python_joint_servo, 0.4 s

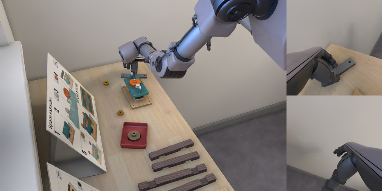R joints 30 -15 62 161 56 -171, 636 -9 973, 0 0 -100, 100 0 0, 96, tips 15 -12 123, 26 105 124, 5 106 125, -16 106 122, -40 102 103. L joints 24 14 54 31 -45 -31, 582 371 865, 0 0 -100, -97 25 0, 21, tips 14 -27 124, 22 -63 125, 5 -63 125, -11 -40 60, -27 -38 55. Torso joints 719. Base. Camera -570 559 1720, 75 -15 -65, -20 -98 0
right.servo_j([0.524, -0.268, 1.074, 2.818, 0.973, -2.988])
right.gripper.move(0.096)
right.move_thumb(0.015, -0.012, 0.123)
right.move_index(0.026, 0.105, 0.124)
right.move_middle(0.005, 0.106, 0.125)
right.move_ring(-0.016, 0.106, 0.122)
right.move_little(-0.040, 0.102, 0.103)
left.servo_j([0.414, 0.237, 0.946, 0.547, -0.793, -0.548])
left.gripper.move(0.021)
left.move_thumb(0.014, -0.027, 0.124)
left.move_index(0.022, -0.063, 0.125)
left.move_middle(0.005, -0.063, 0.125)
left.move_ring(-0.011, -0.040, 0.060)
left.move_little(-0.027, -0.038, 0.055)
torso.move(0.719)
base.move(0.000, 0.000, 0.000)

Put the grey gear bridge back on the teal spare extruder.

right.servo_j([0.525, -0.269, 1.073, 2.817, 0.973, -2.988])
left.servo_j([0.408, 0.247, 0.977, 0.571, -0.827, -0.580])
left.gripper.move(0.006)
left.move_thumb(0.018, -0.051, 0.117)
left.move_index(0.021, -0.052, 0.122)
left.move_middle(0.005, -0.053, 0.121)
left.move_ring(-0.011, -0.041, 0.057)
left.move_little(-0.027, -0.039, 0.053)
